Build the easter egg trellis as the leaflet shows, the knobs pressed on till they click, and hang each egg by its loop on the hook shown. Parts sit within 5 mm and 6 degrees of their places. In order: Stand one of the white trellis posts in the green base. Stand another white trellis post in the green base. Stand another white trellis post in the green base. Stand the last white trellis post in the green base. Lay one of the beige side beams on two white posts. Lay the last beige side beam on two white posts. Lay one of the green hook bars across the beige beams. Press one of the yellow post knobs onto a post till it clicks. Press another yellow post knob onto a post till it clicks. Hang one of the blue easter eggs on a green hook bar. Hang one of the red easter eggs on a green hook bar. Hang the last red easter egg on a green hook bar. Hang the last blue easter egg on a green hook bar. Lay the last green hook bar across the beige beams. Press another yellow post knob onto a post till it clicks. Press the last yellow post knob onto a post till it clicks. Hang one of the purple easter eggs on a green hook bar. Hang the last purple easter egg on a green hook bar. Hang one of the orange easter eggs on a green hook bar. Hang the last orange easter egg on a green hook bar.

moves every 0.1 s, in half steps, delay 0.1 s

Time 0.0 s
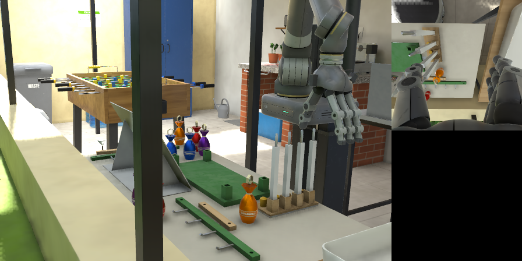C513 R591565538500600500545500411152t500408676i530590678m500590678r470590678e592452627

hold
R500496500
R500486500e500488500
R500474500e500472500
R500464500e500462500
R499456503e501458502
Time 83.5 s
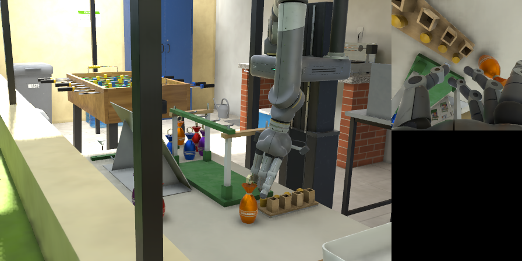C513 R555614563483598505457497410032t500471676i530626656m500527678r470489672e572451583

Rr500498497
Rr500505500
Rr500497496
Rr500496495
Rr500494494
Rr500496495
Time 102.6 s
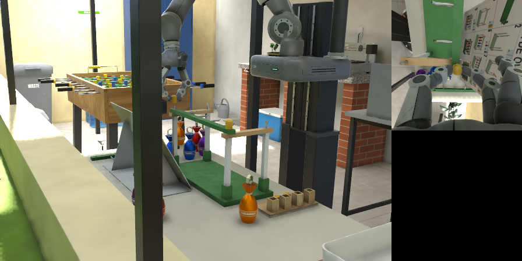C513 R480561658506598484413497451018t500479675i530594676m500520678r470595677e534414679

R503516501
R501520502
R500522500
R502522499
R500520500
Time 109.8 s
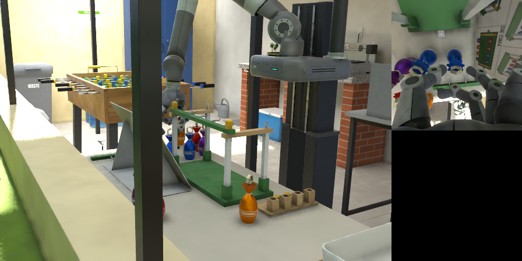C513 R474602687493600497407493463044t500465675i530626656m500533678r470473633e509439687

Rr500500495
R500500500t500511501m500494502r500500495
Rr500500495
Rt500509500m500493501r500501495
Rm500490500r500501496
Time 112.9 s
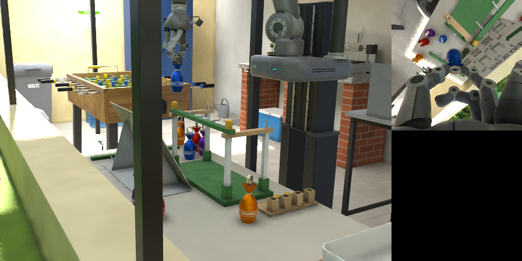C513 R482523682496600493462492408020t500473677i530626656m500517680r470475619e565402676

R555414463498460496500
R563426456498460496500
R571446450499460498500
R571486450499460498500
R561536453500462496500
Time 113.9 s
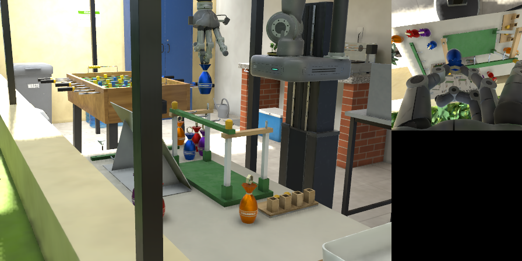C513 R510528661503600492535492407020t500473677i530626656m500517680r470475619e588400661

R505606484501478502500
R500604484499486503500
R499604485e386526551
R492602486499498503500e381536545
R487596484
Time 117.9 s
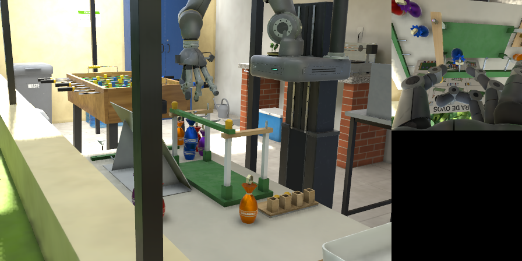C513 R497558655503600493547492412043t500466676i530626656m500532679r470475619e546408676

R506482602502512499500
R507500604502514499500
R507512604502514499500
R506522602502514499500
R506530599500514500500
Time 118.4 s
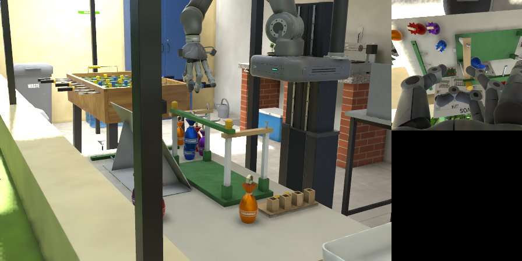C513 R499556683503600492535492407044t500465676i530626656m500532679r470475619e554406684

R506536597500516500500
R506542595502516499500
R505548593503514501500
R507554587503514501500
R506562581503514501500
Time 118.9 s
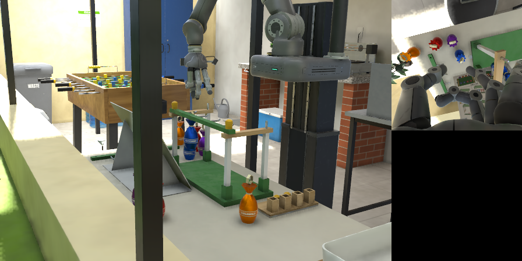C513 R500568710502600491522491403044t500465676i530626656m500532679r470475619e547413699

R505568575503512501500
R505572563502508499500
R505568550500506500500
R503556530501504502500
R502538512
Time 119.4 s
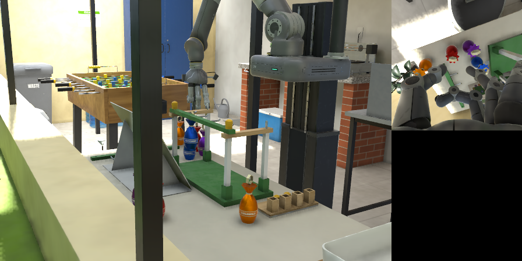C513 R502587728502600491513491401044t500465676i530626656m500532679r470475619e538427717

R501518502
hold
hold
hold
R497524499
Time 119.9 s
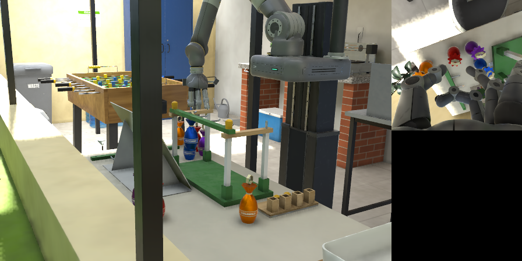C513 R502590729501600492513491401044t500465676i530626656m500532679r470475619e536430719

R497550499
R499554498
R499542498
R502522499
R502506499
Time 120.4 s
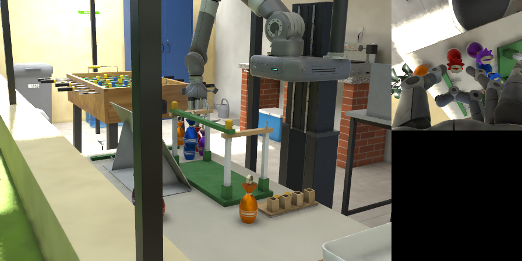C513 R502602728501600491513491401044t500465676i530626656m500532679r470475619e530438723

hold
R500500500
Rt500510500m500490500
Rm500492501
Rm500492500
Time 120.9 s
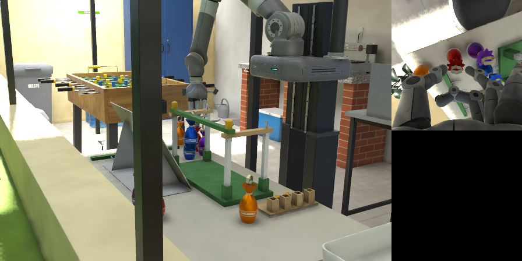C513 R502602728501600492513492401035t500469676i530626656m500528679r470475619e530439723

Rm500491499
Rm500490499
hold
Rt500503500m500490499
Rt500504500m500489498
Rt500506500m500488497
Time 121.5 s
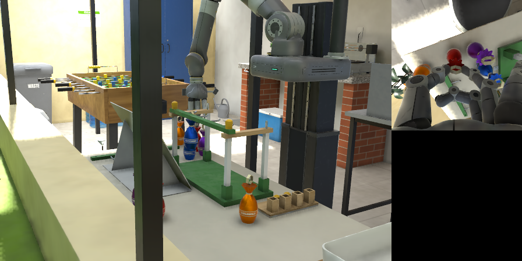C513 R502602728501600492513492401022t500473676i530626656m500518680r470475619e530439723

Rt500509499m500486495
Rt500511498
Rt500512496
hold
R500498500
R500480500
R499456498e517464477
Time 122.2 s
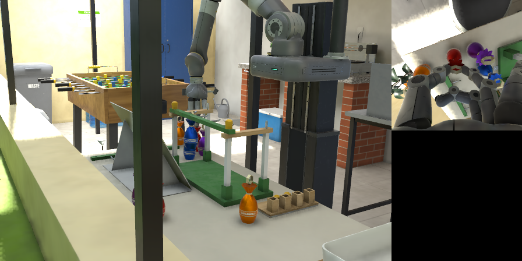C513 R502602728501600492513492401020t500475677i530626656m500519680r470475619e530439723

R492426493
R484408484500498500500
R483404468
R481406453499498498500
R485410444499496498500
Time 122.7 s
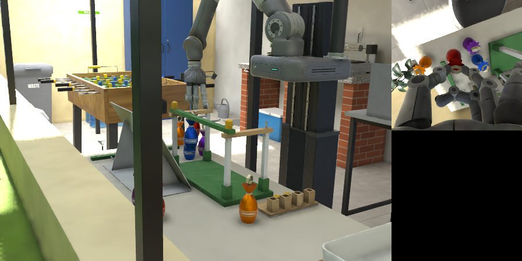C513 R499581725501600492514492401020t500475677i530626656m500519680r470475619e538424712

R488412440500494500500
R492412440499494498500
R494412439499494498500
R495414437499494498500
R497414436499492498500
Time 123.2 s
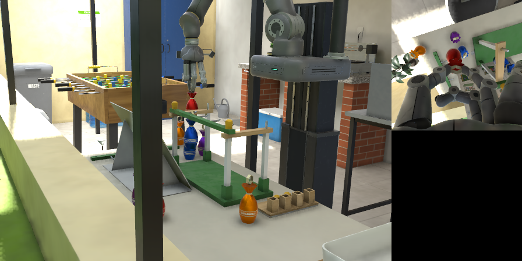C513 R496557709501600493518493402020t500475677i530626656m500519680r470475619e552409694

R498416435497492499500
R500416434497494499500
R499418432499494498500
R500420429499492498500
R503422427499492498500
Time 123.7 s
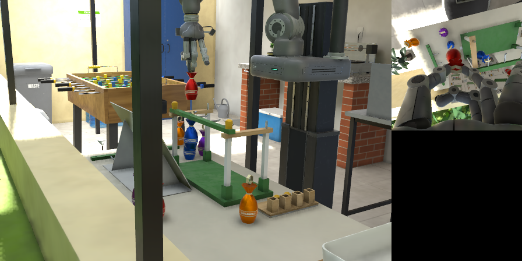C513 R496533691502600493524493403020t500475677i530626656m500519680r470475619e568401676

R507422425499494498500
R510426424497494499500
R513430420497494499500
R516436416499492498500
R520444412499492498500
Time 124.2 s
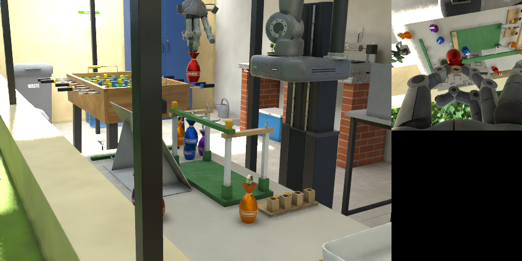C513 R499512670502600493530492405020t500475677i530626656m500519680r470475619e585400662

R524458407499494498500
R531472403499494498500e540506473
R539494405499492498500
R546516409497492499500
R548538417497494499500e521502505
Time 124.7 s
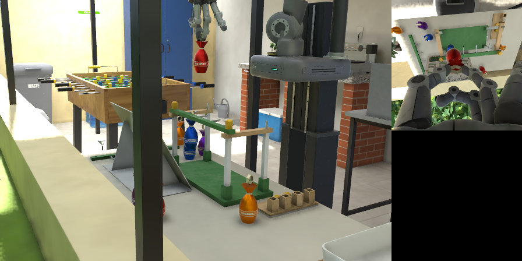C513 R507503644503600494537493407020t500475677i530626656m500519680r470475619e598401655

R546554427497494499500e508500511
R546566434497492499500
R547574440498492501500
R547580444498494501500
R546582450498494501500
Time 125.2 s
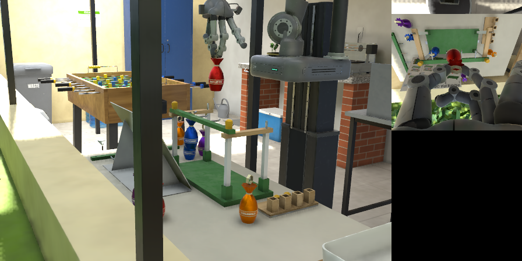C513 R520518624503600494543493410020t500475676i530626656m500519680r470475619e599401656

R541586455497494499500
R539588458497496499500
R533580464498496501500
R529572466
R527572467498498501500
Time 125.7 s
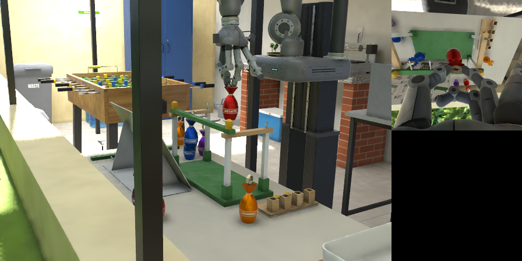C513 R531542612504600494547493412020t500475676i530626656m500519680r470475619e578400661

R525578466
R523582467498498501500e383538470
R520582466e393546454
R514580467e410548440
R503562476e441538446
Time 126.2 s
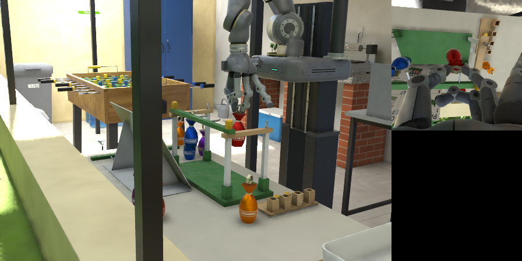C513 R538563603504600495548493413020t500475676i530626656m500519680r470475619e545409656

R495540482e470524462
R495518491498500501500e488510479
hold
hold
hold
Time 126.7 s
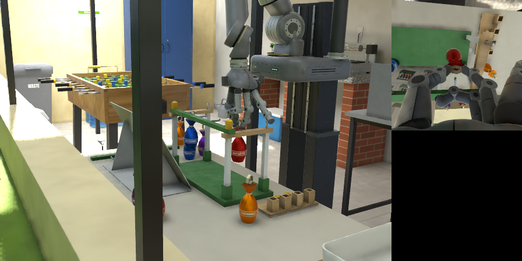C513 R537573599504600494549493413020t500475676i530626656m500519680r470475619e536415647

R487500493
R473498488
R466498484
R468500483
R473502483
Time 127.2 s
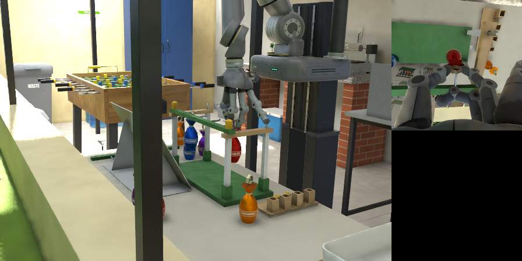C513 R533573597504600494549493413020t500475676i530626656m500519680r470475619e533417648

R476506486
R486512492
R494514497498500501500
R500510500
hold
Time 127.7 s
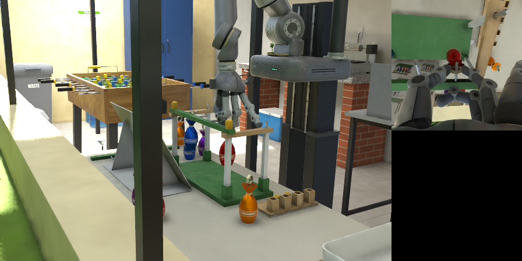C513 R527575593504600493549492413020t500475676i530626656m500519680r470475619e529420646

hold
hold
Rt500485499m500508499
Rt500487499m500506499
Rt500487498m500506498
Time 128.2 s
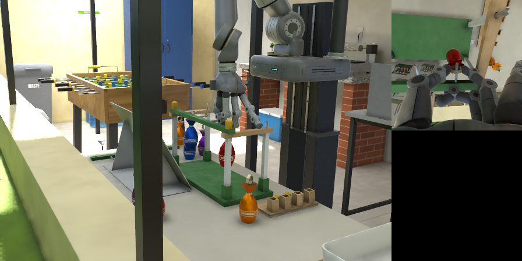C513 R528576594504600493548492413022t500474676i530626656m500519680r470475619e529420646

Rt500491499m500509500
Rt500498500m500509500
Rt500502501
Rt500504501m500503500
hold
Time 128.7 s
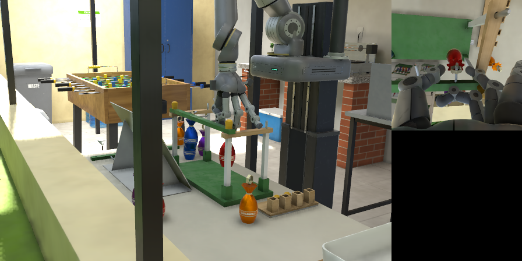C513 R528576594504600493548492413047t500461675i530626656m500532679r470475619e529420646

Rt500502500m500500499
hold
Rt500501500
hold
R500496500
R500478500
R497458499
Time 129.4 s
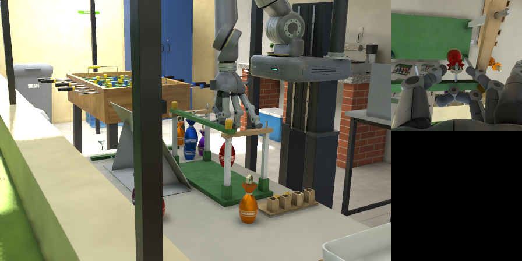C513 R528575593504600493548492413044t500465676i530626656m500532678r470475619e529420646

R494442497502502499500
R487432489502506499500
R469432469500520500500
R451440452499536498500
R442454440501548497500
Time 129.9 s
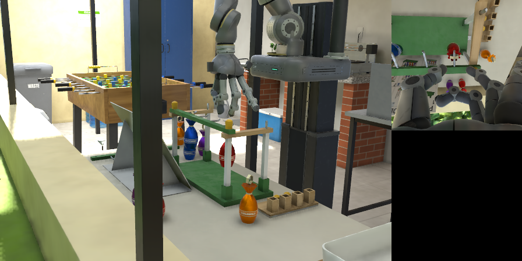C513 R524559590503600493542493410044t500465676i530626656m500532678r470475619e536413655

R440470440502556499500
R440484440500560500500
R442494440498560501500
R440508441498560501500
R440518441498560501500
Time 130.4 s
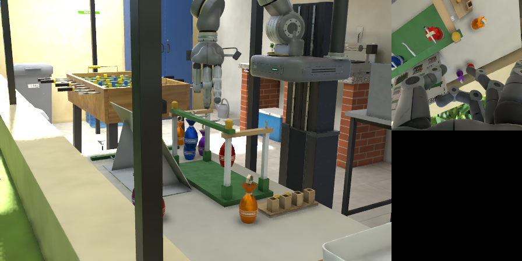C513 R508552574500600493490493401044t500465676i530626656m500532678r470475619e534416647

R444530444499558503500
R446538447499560503500
R446546452499560503500e474548444
R446552456499558503500
R448556460498560501500
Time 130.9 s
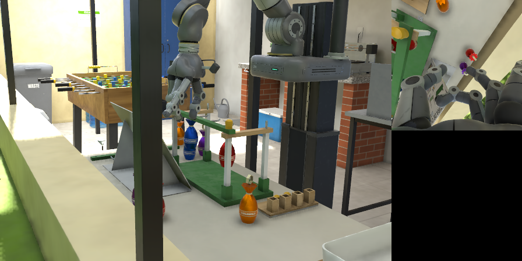C513 R492561559496600494437493423044t500465676i530626656m500532678r470475619e527428631

R451558461498560501500
R452562462499558503500
R451568465499556503500
R453570469497544504500
R460568472497530504500
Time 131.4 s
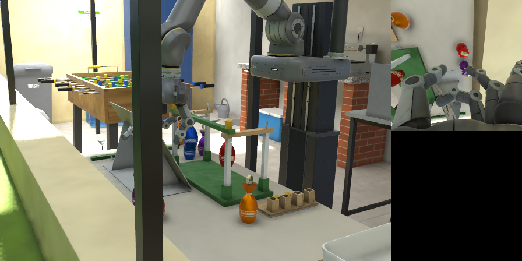C513 R478578548494600498405494470044t500465676i530626656m500532678r470475619e522446614

R473554480499516503500
R484538493499506503500
R495520498
hold
hold
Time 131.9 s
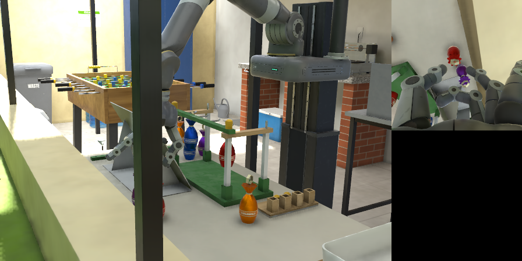C513 R471590543493600499401492485044t500465676i530626656m500532678r470475619e519459607

hold
R501524502
R501548502
R501554502
R500544500
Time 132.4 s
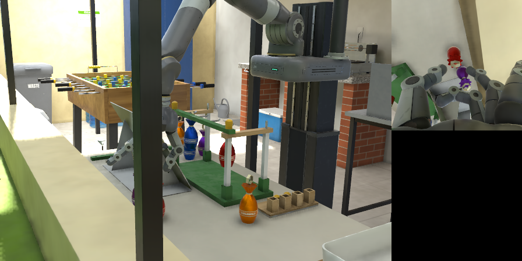C513 R472597543492600499402492485044t500465676i530626656m500532678r470475619e518464605

R500524500
R500506500
hold
hold
Rt500510500m500492500
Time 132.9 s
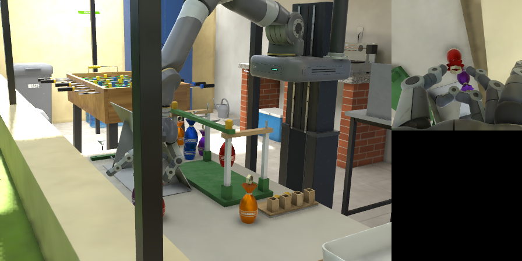C513 R471602543492600498402492485044t500465676i530626656m500532678r470475619e517466605

Rm500493502
Rm500493502
Rm500492500
Rm500490499
Rm500490498
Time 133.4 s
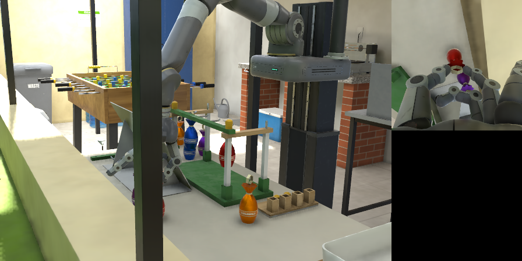C513 R471602543492600498402492485025t500474676i530626656m500523679r470475619e517466605

Rt500501500m500489498
Rt500503500m500489498
Rt500505500m500488497
Rt500507498m500486495
Rt500510497m500486494
Rt500512496
R500498500
R500482500
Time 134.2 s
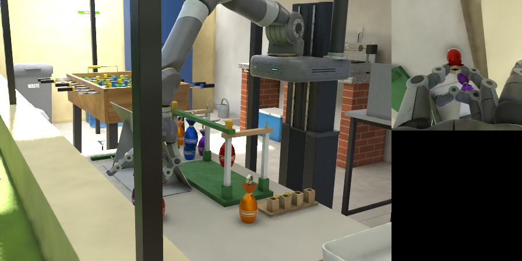C513 R471602543492600498402492485020t500474677i530626656m500517679r470475619e517466605

R498458501500498500500
R500430504500494500500
R506410511500490500500
R514404517500482500500e510426543
R518404524502474499500
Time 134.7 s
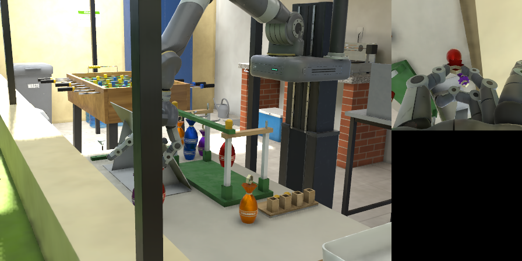C513 R472588544492600498402491480020t500474676i530626656m500518679r470475619e520455609

R520406532502466499500
R524408535501460497500
R528412539501456497500
R531414544502454499500
R536418549502454499500
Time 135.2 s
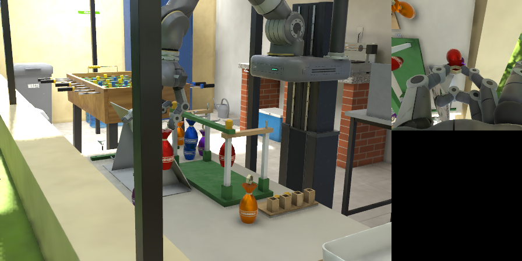C513 R478562553493600495415491449020t500474676i530626656m500518679r470475619e524434624

R539422550501454497500
R543426554501456497500
R545432557504456498500
R546440555504458498500
R546452550501464497500
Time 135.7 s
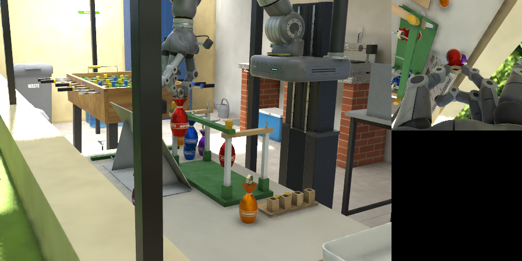C513 R489541568495600493445491417020t500474676i530626656m500518679r470475619e535417643

R536470540501472497500
R524484528502482499500
R511494512502490499500
R504498503
R498498501501500497500
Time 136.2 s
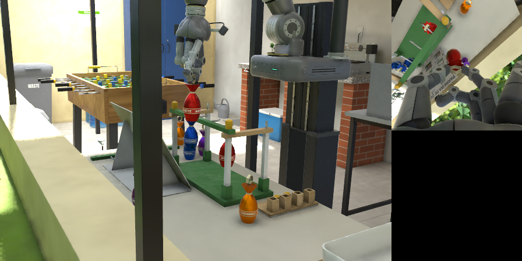C513 R498533577496600492465491407020t500474676i530626656m500518679r470475619e545410652

hold
R500500500
B499500500
B490500500
B476500500
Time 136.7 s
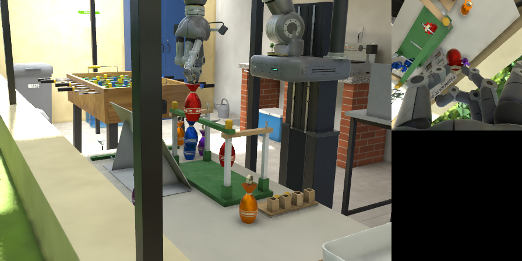C513 R498533577498600492465492407020t500474676i530626656m500518679r470475619e544410652

B462500500
B456500500
B459500500
B470500500
B486500500
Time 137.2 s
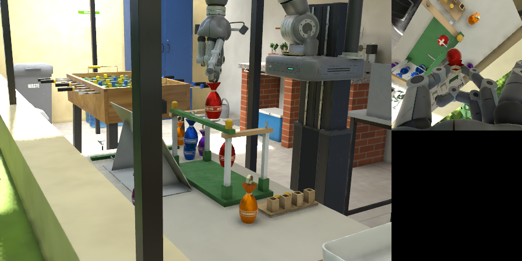C513 R516533586497600492465492407020t500474676i530626656m500518679r470475619e561410660

hold
hold
hold
hold
hold
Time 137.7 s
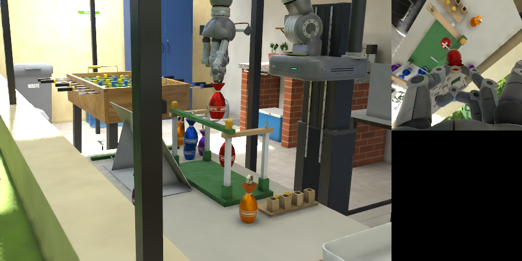C513 R518533587498600492465492407020t500474676i530626656m500518679r470475619e564410662

hold
R509504520500498500500
R522506545500492500500
R538506568500478500500
R547510581500462500500
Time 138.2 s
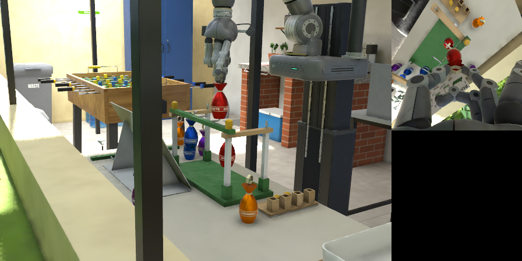C513 R521534592498600492468492406020t500474676i530626656m500518679r470475619e567408664

R551528581500454500500
R550548575502450499500
R542568564502448499500
R530580554502448499500
R513590545502448499500
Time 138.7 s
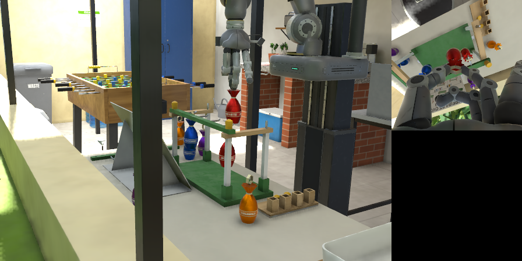C513 R534544612501600492511492401020t500474676i530626656m500518679r470475619e575404672

R497594531500452500500
R478588510500464500500
R462574493500480500500
R463552486501492502500
R473530488
